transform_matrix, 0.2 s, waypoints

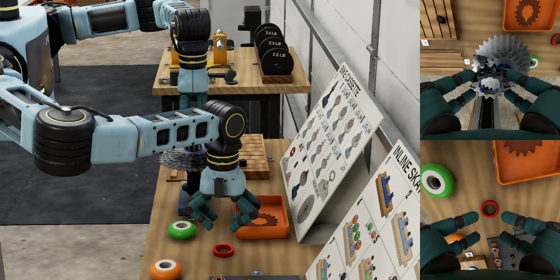R 505 -263 52, 0 0 -100, 98 -18 0, 30, tips 19 -23 109, 19 23 109, -19 23 109, -19 -23 109. L 446 -24 180, 0 1 -100, 0 -100 -1, 45, tips 19 31 115, 19 -30 115, -19 -31 115, -19 32 115. Base. Camera 502 -1459 682, -1 94 -35, 100 1 -2
right matrix: 0.178 0.984 -0.004 0.505 0.984 -0.178 0.003 -0.263 0.002 -0.005 -1.000 0.052; gripper: 0.030; thumb: 0.019 -0.023 0.109; index: 0.019 0.023 0.109; middle: -0.019 0.023 0.109; ring: -0.019 -0.023 0.109
left matrix: 1.000 0.000 -0.005 0.446 0.000 -1.000 0.008 -0.024 -0.005 -0.008 -1.000 0.180; gripper: 0.045; thumb: 0.019 0.031 0.115; index: 0.019 -0.030 0.115; middle: -0.019 -0.031 0.115; ring: -0.019 0.032 0.115
base: 0.000 0.000 0.000

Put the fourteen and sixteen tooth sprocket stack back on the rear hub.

right matrix: 0.178 0.984 -0.004 0.505 0.984 -0.178 0.003 -0.262 0.002 -0.004 -1.000 0.052; thumb: 0.019 -0.022 0.109; middle: -0.019 0.022 0.109
left matrix: 1.000 0.000 0.000 0.445 0.000 -1.000 0.000 -0.052 0.000 0.000 -1.000 0.174; gripper: 0.030; thumb: 0.019 0.026 0.113; index: 0.019 -0.023 0.113; middle: -0.019 -0.023 0.112; ring: -0.019 0.023 0.113
